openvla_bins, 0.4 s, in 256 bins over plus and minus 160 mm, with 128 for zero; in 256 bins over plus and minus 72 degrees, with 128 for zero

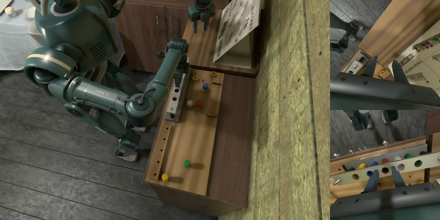R 62 -132 991, 6 49 87, 25 -85 46, 36. L 170 -389 1047, 7 48 87, 96 -27 7, 42. Base. Camera 917, -7 -49 -87

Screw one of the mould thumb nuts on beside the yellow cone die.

162 96 136 128 128 128 96 128 128 128 128 128 128 97 128 128 128
